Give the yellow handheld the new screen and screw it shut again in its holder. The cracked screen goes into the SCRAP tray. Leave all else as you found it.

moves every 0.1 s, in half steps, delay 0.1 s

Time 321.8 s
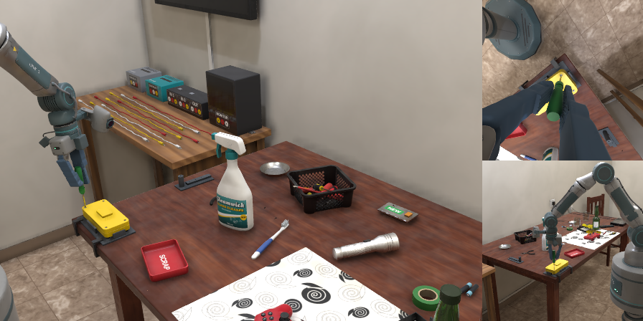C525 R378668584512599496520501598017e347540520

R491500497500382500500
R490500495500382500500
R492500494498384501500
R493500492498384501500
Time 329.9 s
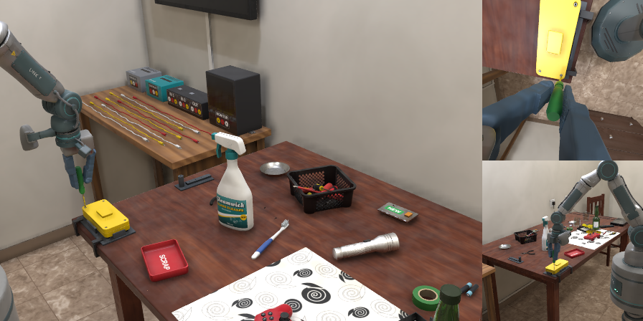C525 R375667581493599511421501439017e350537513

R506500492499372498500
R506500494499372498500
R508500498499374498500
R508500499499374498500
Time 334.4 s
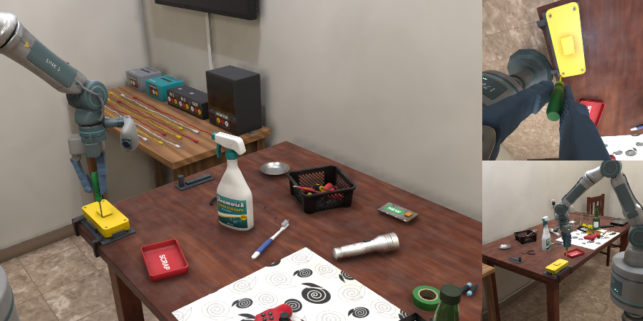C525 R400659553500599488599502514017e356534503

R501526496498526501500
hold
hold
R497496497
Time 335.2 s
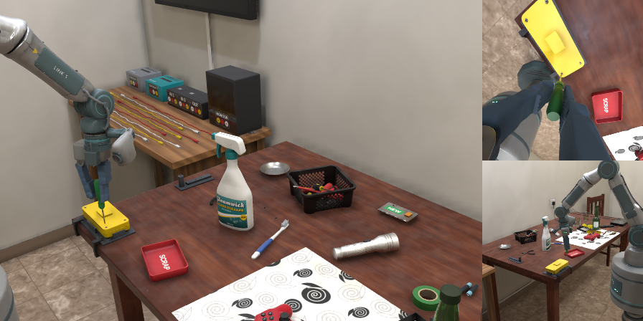C525 R401664552496599488598502479017e359536505

hold
hold
R499506496503532501500
R498516494502560499500
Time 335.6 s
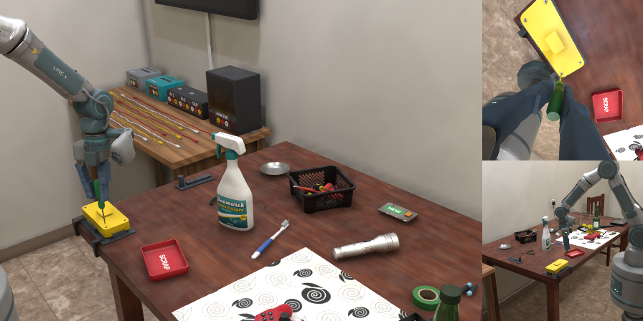C525 R401664552496599488598501478017e359536505

R498516494500552500500
R497510497
R497504499
R499504498
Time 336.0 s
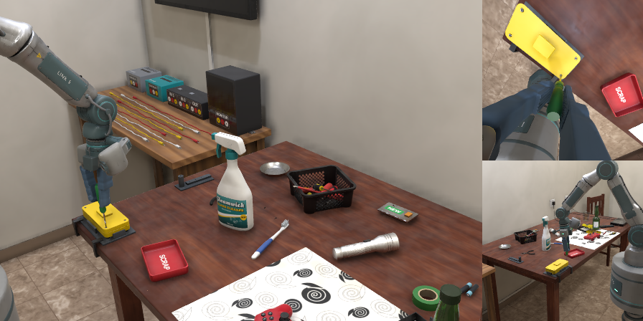C525 R401668551493599490587502450017e361537506

hold
hold
hold
R500500500499454498500
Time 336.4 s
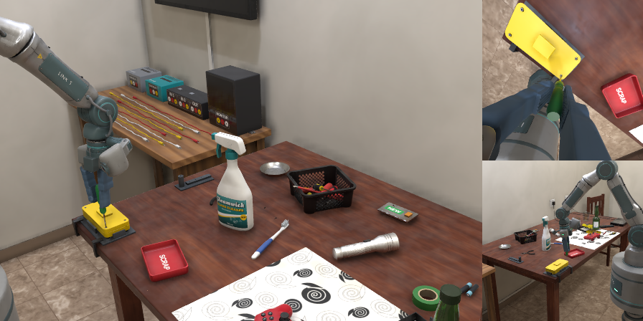C525 R401668551492599490587502451017e362537506

R501500504499408498500
R502500506499382498500
R502500506502380499500
R500500506503378501500
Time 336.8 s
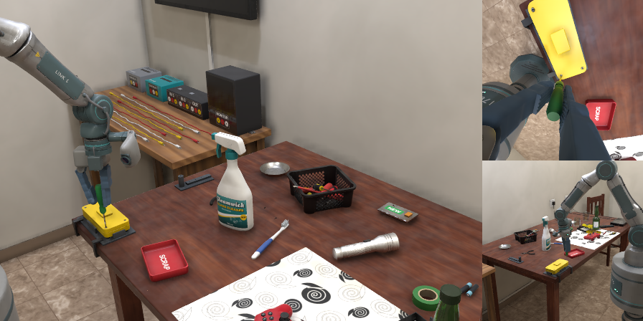C525 R401668552500599487600501509017e360537507

R498500507500378500500
R494500506500380500500
R493500504502380499500
R492500502503380501500
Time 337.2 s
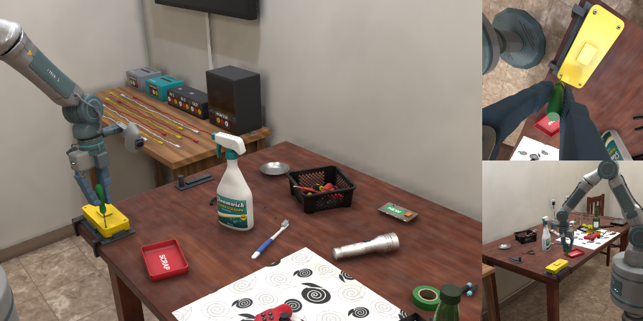C525 R401668554509599492560501580017e357536507

R490500503500380500500
R490500501498382501500
R489500499498382501500
R490500495500382500500
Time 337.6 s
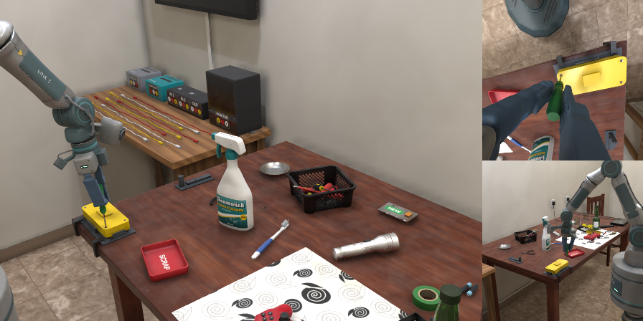C525 R400668555512599501481501598017e354533503

R489500493500384500500
R491500492500386500500
R493500492498386501500
R494500489497386499500
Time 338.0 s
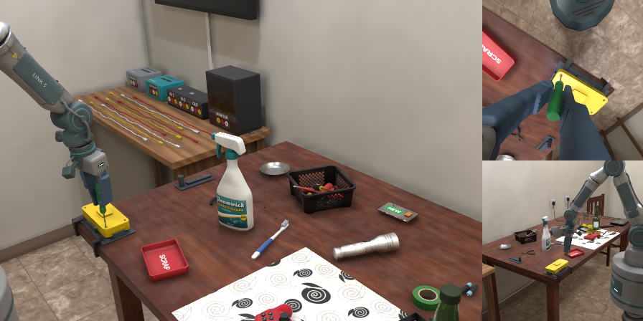C525 R398668555508599511416500554017e354532500

R494500489497386499500
R496500489497386499500
R498500488499384498500
R501500489499382498500
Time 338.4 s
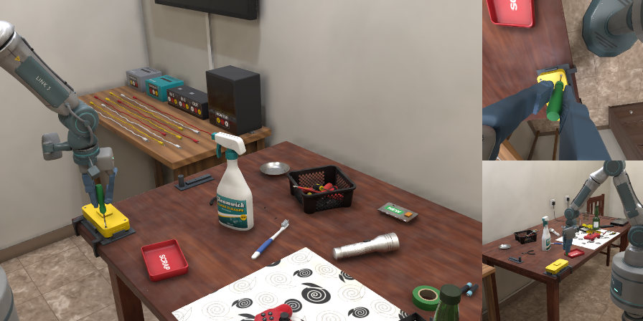C525 R397668553498599513403501477017e356532498

R503500489499380498500
R503500491499380498500
R506500492499380498500
R506500494499382498500
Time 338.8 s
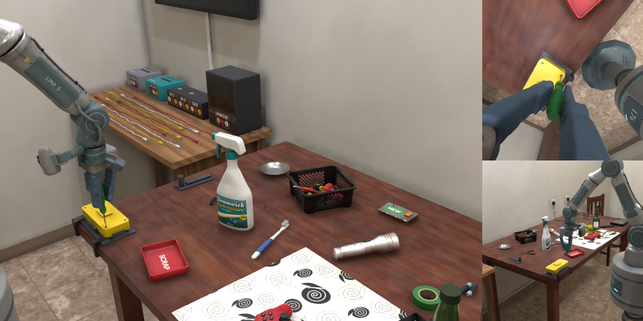C525 R398668551489599508452502412017e360534499

R506500494499382498500
R507500496499380498500
R508500498501382497500
R504494499499422498500
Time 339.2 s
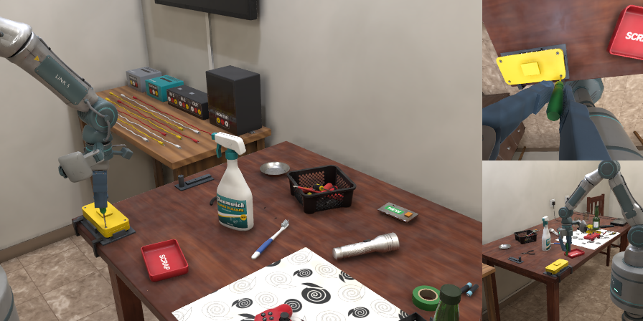C525 R399668551488599498533502405017e362536503

R499488498499478498500
R495484497499542498500
R492486496502590499500
R489492499500616500500
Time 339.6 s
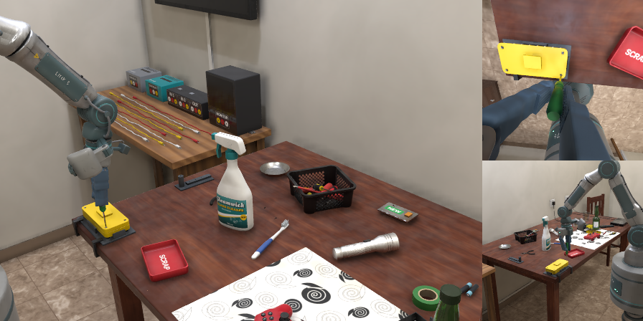C525 R399666551489599497535501406017e361536503

R490494501501624502500
R490494503501624502500
R493492504500624500500
R492494507500624500500
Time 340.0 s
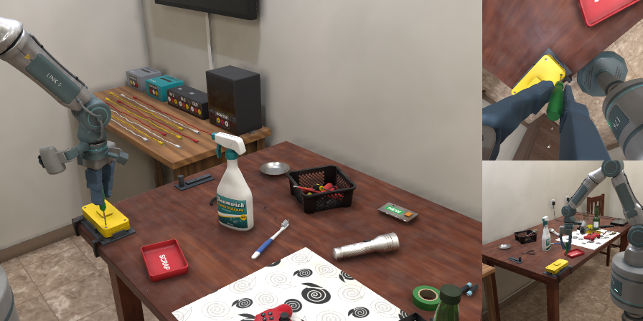C525 R398665551490599507452501412017e359533499

R494494508500624500500
R496494508502622499500
R498496507502620499500
R500496506502616499500
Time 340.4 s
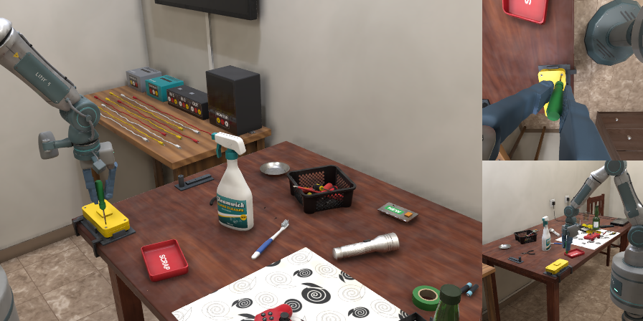C525 R397665553499599512402501480017e355531497

R502496506500614500500
R502498506500614500500
R504498505500614500500
R505498503502614499500
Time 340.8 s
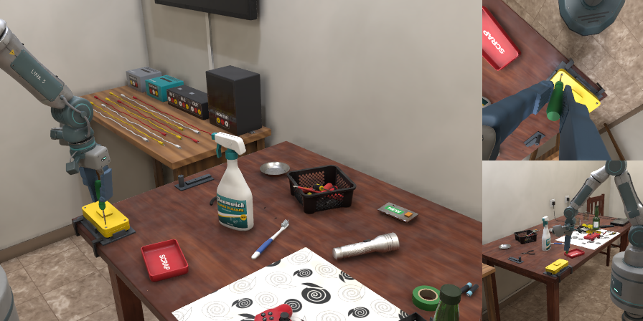C525 R398665554508599509418501557017e353531498

R508496499501616497500
R508496499499618498500
R508496498500620500500
R507498496500624500500
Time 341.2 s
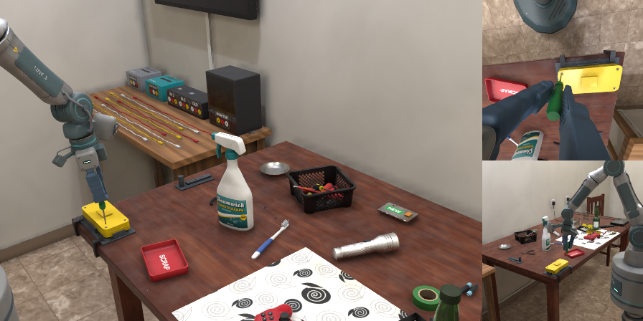C525 R400665555512599501485501599017e353532501

R506498492499624498500
R504498492499624498500
R501498491500624500500
R501496491500626500500
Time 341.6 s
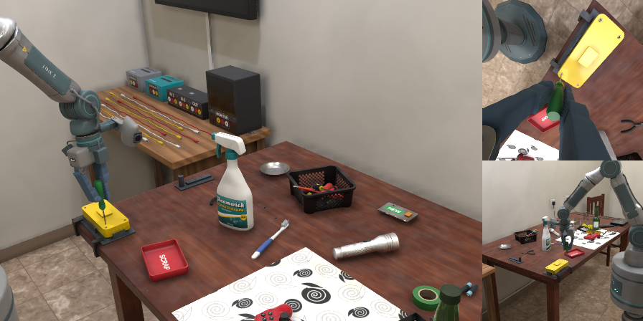C525 R401665554509599492557501582017e355534504

R501496489498626501500
R499498490498614501500
R498498492498570501500
R496498495500526500500
